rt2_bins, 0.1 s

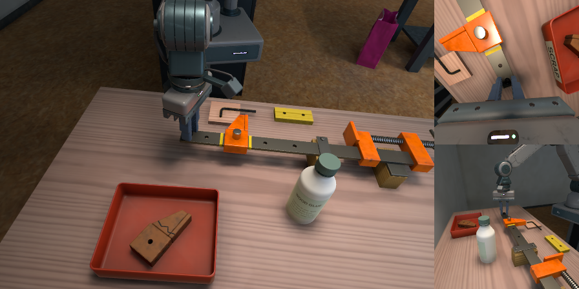R 630 -114 70, 0 0 -100, 81 -58 0, 20. Camera 1030 -160 475, -65 18 -74, 20 98 5

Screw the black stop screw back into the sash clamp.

0 128 128 128 128 128 174 209
